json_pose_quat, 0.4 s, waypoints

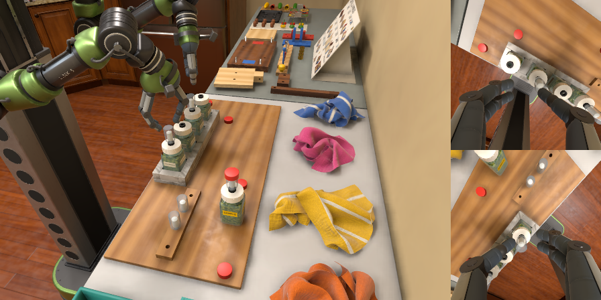R 423 -92 229, -2 -2 -100, -71 -70 3, 33, tips 0 -25 145, 12 25 146, -12 25 146. L 402 163 229, -1 3 -100, 40 -91 -3, 38, tips 0 28 145, 12 -27 147, -12 -27 147. Base. Camera 740 -679 650, -21 75 -63, 97 25 -3
{"right": {"position": [0.423, -0.092, 0.229], "rotation": [0.015, 0.922, -0.386, -0.005], "gripper": 0.033, "thumb": [0.000, -0.025, 0.145], "index": [0.012, 0.025, 0.146], "middle": [-0.012, 0.025, 0.146]}, "left": {"position": [0.402, 0.163, 0.229], "rotation": [0.014, -0.978, -0.206, 0.004], "gripper": 0.038, "thumb": [0.000, 0.028, 0.145], "index": [0.012, -0.027, 0.147], "middle": [-0.012, -0.027, 0.147]}, "base": [0.000, 0.000, 0.000]}

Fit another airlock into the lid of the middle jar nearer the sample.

{"right": {"position": [0.473, -0.217, 0.148], "rotation": [0.004, 0.880, -0.476, 0.000]}, "left": {"position": [0.389, 0.294, 0.141], "rotation": [0.005, -0.934, -0.357, 0.001], "gripper": 0.039}}
